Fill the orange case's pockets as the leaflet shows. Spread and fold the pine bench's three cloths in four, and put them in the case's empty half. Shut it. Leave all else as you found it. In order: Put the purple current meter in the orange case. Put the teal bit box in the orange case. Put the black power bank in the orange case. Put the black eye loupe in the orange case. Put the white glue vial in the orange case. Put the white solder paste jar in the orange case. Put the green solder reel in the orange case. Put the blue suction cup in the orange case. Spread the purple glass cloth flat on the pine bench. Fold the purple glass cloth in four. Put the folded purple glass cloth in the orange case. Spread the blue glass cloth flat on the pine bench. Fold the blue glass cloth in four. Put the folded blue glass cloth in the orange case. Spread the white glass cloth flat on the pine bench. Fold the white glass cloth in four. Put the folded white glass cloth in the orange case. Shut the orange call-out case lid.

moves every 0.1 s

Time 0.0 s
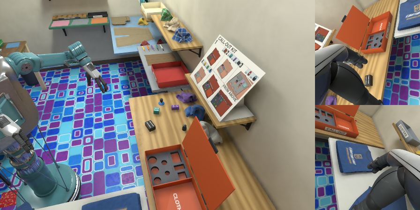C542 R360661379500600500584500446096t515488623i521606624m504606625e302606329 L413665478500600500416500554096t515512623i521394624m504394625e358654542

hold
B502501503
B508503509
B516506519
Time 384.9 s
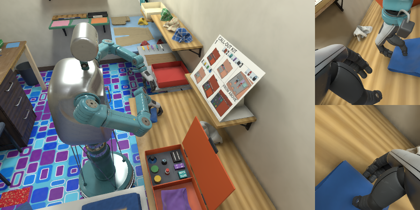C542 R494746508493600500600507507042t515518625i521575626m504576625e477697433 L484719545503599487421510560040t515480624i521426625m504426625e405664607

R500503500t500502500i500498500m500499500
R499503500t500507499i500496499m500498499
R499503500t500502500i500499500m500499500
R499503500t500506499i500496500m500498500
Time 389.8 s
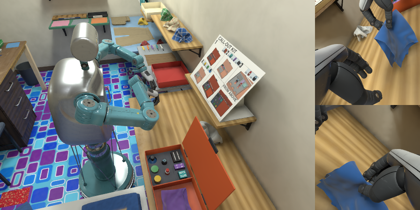C542 R491716503499600500599501514000t516542623i522557625m504556624e487681431 L484719545503599487421510560040t515480624i521426625m504426625e405664607

R507468484e516459485
R512472481499499500500e514459480
R515474479e512460476
R517476477e509461472
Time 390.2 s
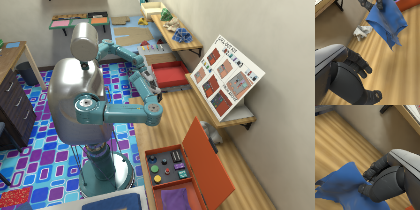C542 R496704495500600500599500515000t516542623i522557625m504556624e493664423 L484719545503599487421510560040t515480624i521426625m504426625e405664607

R517478475e505463470
R517480474500500500500e502473467
R517483472500499499500e499485466
R517487471500498498500e497492464
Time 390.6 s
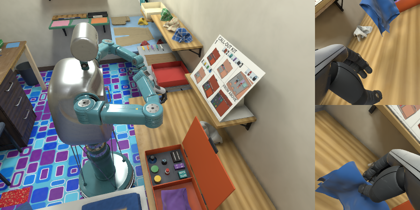C542 R503696484501600500599499516000t516542623i522557625m504556624e494653410 L484719545503599487421510560040t515480624i521426625m504426625e405664607

R517490469500498498500
R516493468500497498500
R516494468501497497500
R515495470501498497500
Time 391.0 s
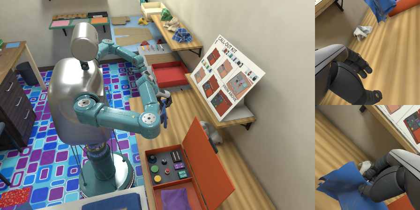C542 R510693470505600501598495520000t516542623i522557625m504556624e491652394 L484719545503599487421510560040t515480624i521426625m504426625e405664607

R513496474500498498500
R509497482
R506498489500499499500
hold
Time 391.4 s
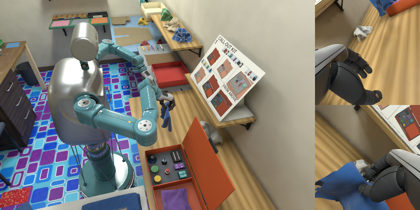C542 R513692463507600501597493522000t516542623i522557625m504556624e487652384 L484719545503599487421510560040t515480624i521426625m504426625e405664607

hold
hold
hold
hold
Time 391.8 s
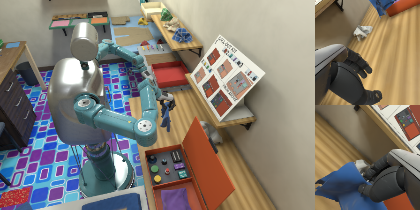C542 R513692464507600501597493522000t516542623i522557625m504556624e487652384 L484719545503599487421510560040t515480624i521426625m504426625e405664607

hold
hold
hold
hold
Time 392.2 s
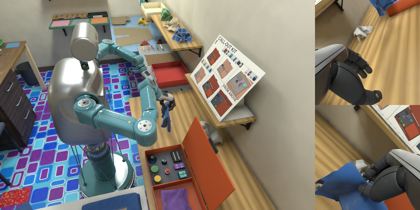C542 R513692464507600501597493522000t516542623i522557625m504556624e487652384 L484719545503599487421510560040t515480624i521426625m504426625e405664607

hold
hold
hold
R501500495501500500500
R502499489503499499500
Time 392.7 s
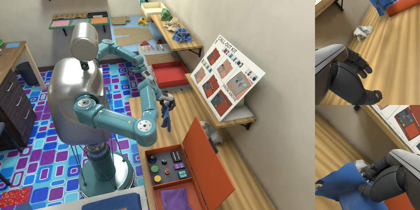C542 R513692463507600502597493522000t516542623i522557625m504556624e487652383 L484719545503599487421510560040t515480624i521426625m504426625e405664607

R503498480505499499500e485500472
R505497473507499499500e478501463
R506497469509499499500e471503458
R506497467509499498500e467504459
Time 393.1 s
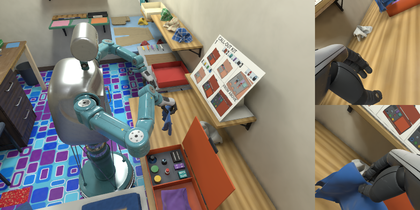C542 R515691453508599511597489522000t516542623i522557625m504556624e478653369 L484719545503599487421510560040t515480624i521426625m504426625e405664607

R506496467509499498500e464502461
R507497467509498498500
R507497467510498498500
R507497466509499498500
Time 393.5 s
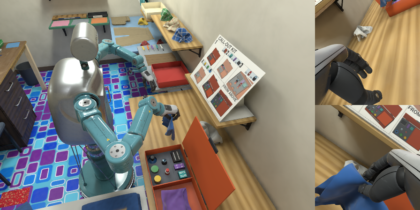C542 R518690440511596524596483523000t516542623i522557625m504556624e462654354 L484719545503599487421510560040t515480624i521426625m504426625e405664607

R507496467509499499500
R506497468509499499500
R506498470509499499500
R505498474507499498500
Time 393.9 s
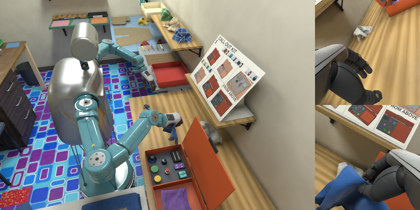C542 R521688427512592537595478522000t516542623i522557625m504556624e447653346 L484719545503599487421510560040t515480624i521426625m504426625e405664607

R504498481505499499500
R502499489503500499500
R501500495
hold
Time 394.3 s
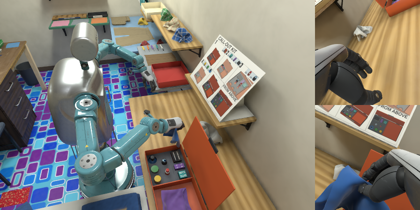C542 R522688422514590541595476521000t516542623i522557625m504556624e442652344 L484719545503599487421510560040t515480624i521426625m504426625e405664607

R500500500
hold
hold
hold
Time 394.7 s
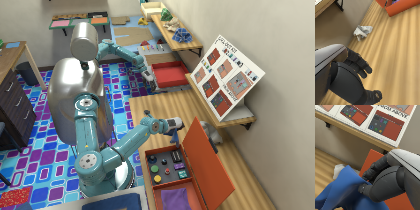C542 R522688422514590541595476521000t516542623i522557625m504556624e442652344 L484719545503599487421510560040t515480624i521426625m504426625e405664607

hold
hold
hold
hold
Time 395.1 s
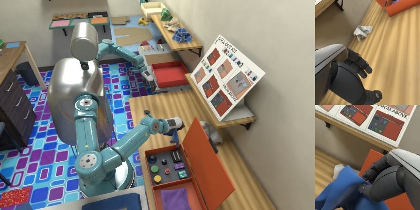C542 R522688422514590541595476521000t516542623i522557625m504556624e442652344 L484719545503599487421510560040t515480624i521426625m504426625e405664607

hold
hold
R501500495500499500500
R503501489499499500500
R505501480497499500500
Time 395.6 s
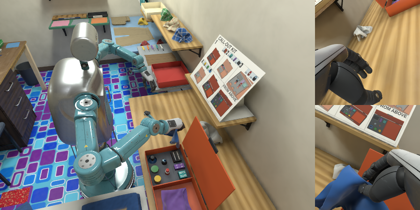C542 R522688420514590541595476522000t516542623i522557625m504556624e441652343 L484719545503599487421510560040t515480624i521426625m504426625e405664607

R507501472495499499500
R509501467494498499500
R509501465494498499500
R509502465494498499500
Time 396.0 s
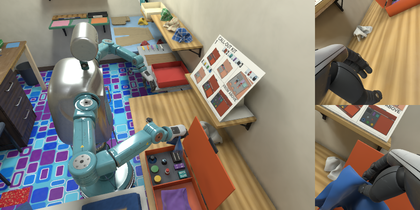C542 R526688407514593534594477526000t516542623i522557625m504556624e437651342 L484719545503599487421510560040t515480624i521426625m504426625e405664607

R509502465494499499500
R509502465494499499500
R509502465494498499500
R509502465494498499500
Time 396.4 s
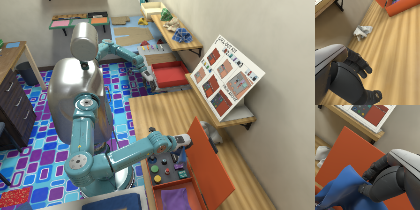C542 R529689392514595527593478530000t516542623i522557625m504556624e434650342 L484719545503599487421510560040t515480624i521426625m504426625e405664607

R509502465494498499500
R509503465494498499500e501503499
R509505465494498499500e502504500
R510507466495498498500
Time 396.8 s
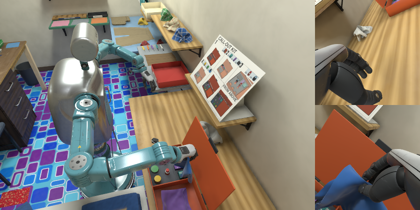C542 R533691377515597519591479535000t516542623i522557625m504556624e434651342 L484719545503599487421510560040t515480624i521426625m504426625e405664607

R510510466496498498500
R510512467497498497500
R509515469497498497500
R509519472497498497500
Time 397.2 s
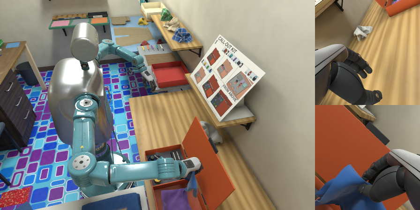C542 R537696363518597515590477538000t516542623i522557625m504556624e437652342 L484719545503599487421510560040t515480624i521426625m504426625e405664607

R509521476497498497500
R507522484498499497500
R505521491499500497500
R504520496
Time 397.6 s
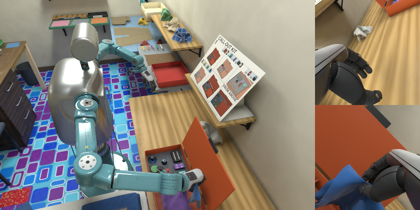C542 R540705356522597513588475541000t516542623i522557625m504556624e440653343 L484719545503599487421510560040t515480624i521426625m504426625e405664607

R503518499500500498500
R503513501
R501508501500500499500
hold
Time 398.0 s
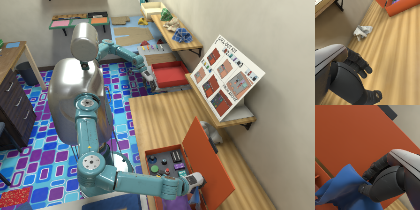C542 R541710356524596513587473541000t516542623i522557625m504556624e441654344 L484719545503599487421510560040t515480624i521426625m504426625e405664607

hold
hold
hold
hold
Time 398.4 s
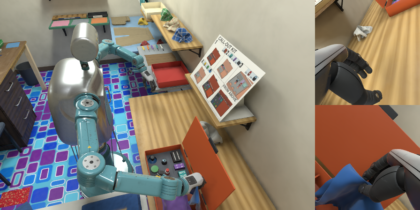C542 R541710355524596513587473541000t516542623i522557625m504556624e441654344 L484719545503599487421510560040t515480624i521426625m504426625e405664607

hold
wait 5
R502502500
R503504500501500499500
R506508500501500498500
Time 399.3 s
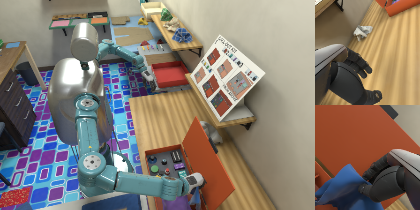C542 R542711356524596514587472540000t516542623i522557625m504556624e442654344 L484719545503599487421510560040t515480624i521426625m504426625e405664607

R507511500501500497500
R506514501501500497500
R502515500
R495513500499501501500
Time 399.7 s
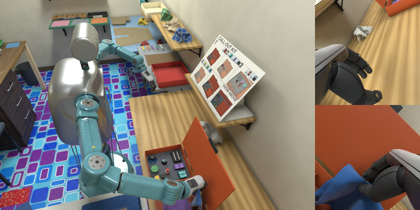C542 R544716356528595515586469540000t516542623i522557625m504556624e444656345 L484719545503599487421510560040t515480624i521426625m504426625e405664607

R487511499498502503500
R482508497497502504500
R479507496496503505500
R478508496496503507500
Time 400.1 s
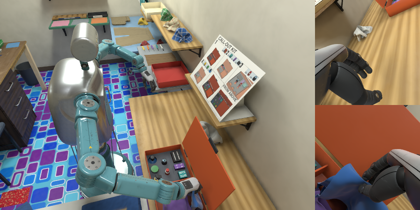C542 R537720355523597510589475538000t516542623i522557625m504556624e440654343 L484719545503599487421510560040t515480624i521426625m504426625e405664607

R478510497496502509500
R479511496496502509500
R479511496496502509500
R479512496496502509500
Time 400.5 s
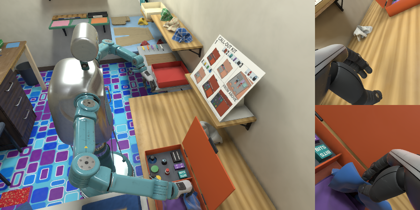C542 R528725353511599504592488536000t516542623i522557625m504556624e435653342 L484719545503599487421510560040t515480624i521426625m504426625e405664607

R481513496496502510500
R483514496496502511500
R484514496496502512500
R484515497496502511500
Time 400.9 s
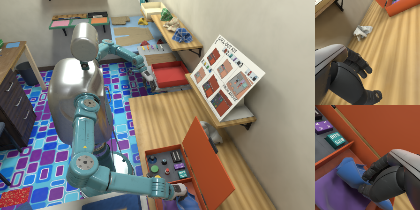C542 R520731351496600498594505534000t516542623i522557625m504556624e435652342 L484719545503599487421510560040t515480624i521426625m504426625e405664607

R485515497496502510500
R487514498497501509500
R490513498498501508500
R491513498498501507500
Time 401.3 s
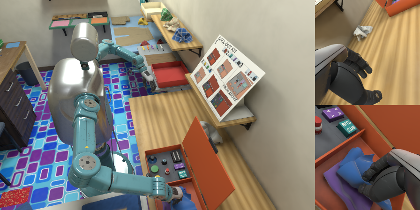C542 R514736350483598494593518531000t516542623i522556625m504556624e436653342 L484719545503599487421510560040t515480624i521426625m504426625e405664607

R492513498498501506500
R494511498498501505500
R495509499
R496506500
